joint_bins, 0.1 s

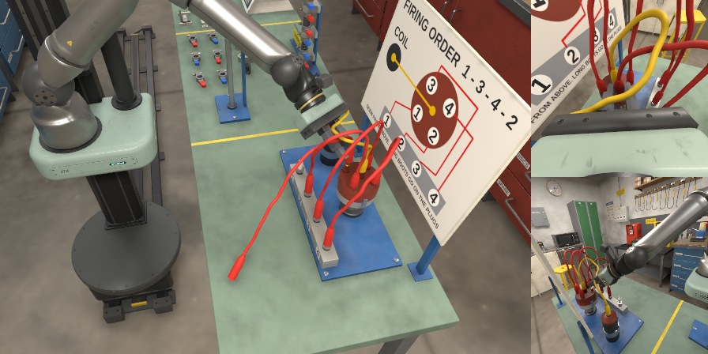R joints -89 42 -25 86 110 -24 -75, 390 653 180, 75 43 -50, 50 -86 1, 17. Torso joints 471. Base. Camera 978 342 832, -64 14 -76, 21 98 1

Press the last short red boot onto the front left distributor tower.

127 130 127 128 127 127 130 0 128 128 128 128
